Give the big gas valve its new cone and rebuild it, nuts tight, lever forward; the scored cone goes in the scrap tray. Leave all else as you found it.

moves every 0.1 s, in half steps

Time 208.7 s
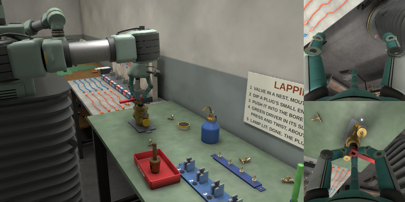C519 R486585505497600499409497460020t500481646i516510646m485509646e494523435 L386563571500600500543500410142t500582647i571459647m429459647e321524588

hold
hold
hold
hold
R499508497
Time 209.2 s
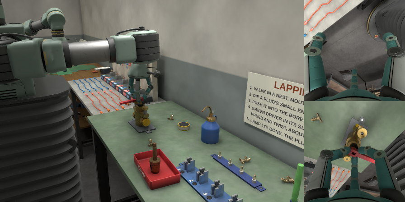C519 R486586505497600500408497460020t500481645i516510646m486509646e494524435 L386563571500600500543500410142t500582647i571459647m429459647e321524588

R499512497
R499518497t500515493i474487484m525489484
R498522495
R498524495
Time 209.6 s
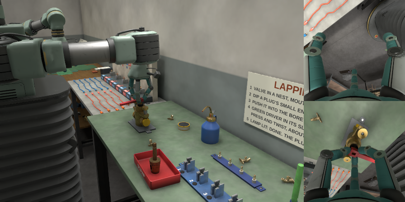C519 R486587505497600500408498460020t500481645i516510646m486509646e494524435 L385563571500600500543500410142t500582647i571459647m429459647e321524588

R498526495
hold
hold
hold
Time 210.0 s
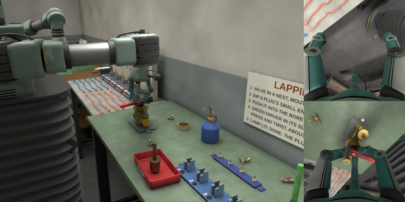C519 R486589505497600500408498460020t500481645i516510646m486509646e494526435 L386563571500600500543500410142t500582647i571459647m429459647e321524588

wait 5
Ri473488483
hold
hold
R499508497t500508497i486493493m514494493
R499506497t500499500i500499500m501500500
R499496497t500498500i501500500m499500500e499508502
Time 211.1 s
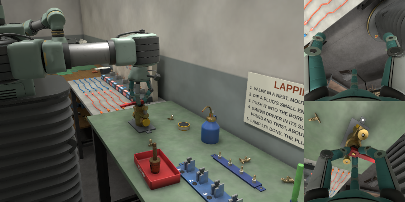C519 R486589505497600500408497460022t500481646i517511646m485510646e494526435 L386563571500600500543500410142t500582647i571459647m429459647e321524588

R498482495t500497500i502501500m498501500
R495458493t500497500i502502500m497502500
R490434488t500492501i507504500m491505500
R477420478t500490501i510506500m488506500
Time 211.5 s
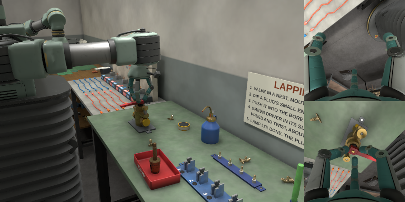C519 R485585505497600499408497460031t500475646i520513647m481512646e494524435 L386563572500600500543500410142t500582647i571459647m429459647e321524588

R467418466
R466430465t500495500i505502500
R471446468
R481468480i501500500
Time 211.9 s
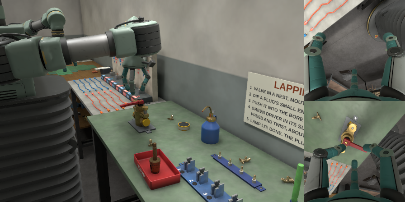C519 R481574501497600500408497460050t500467646i528517647m471517647e494517431 L386563571500600500543500410142t500582647i571459647m429459647e321524588

hold
hold
hold
hold
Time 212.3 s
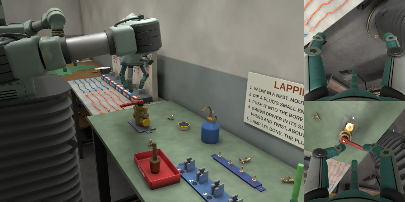C519 R480572499497600499408497460051t500467646i529517647m471517647e494516430 L386563572500600500543500410142t500582647i571459647m429459647e321524588

hold
hold
hold
hold
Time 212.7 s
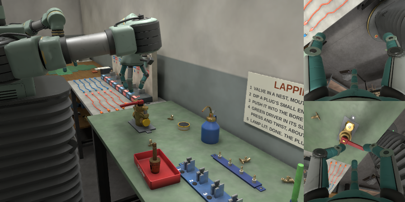C519 R480572499497600499408497460051t500467646i529517647m471517647e494516430 L386563571500600500543500410142t500582647i571459647m429459647e321524588

hold
hold
hold
hold
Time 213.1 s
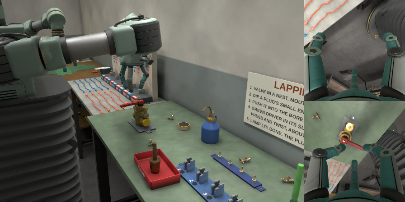C519 R480572499497600499408497460051t500467646i529517647m471517647e494516430 L386563571500600500543500410142t500582647i571459647m429459647e321524588

done
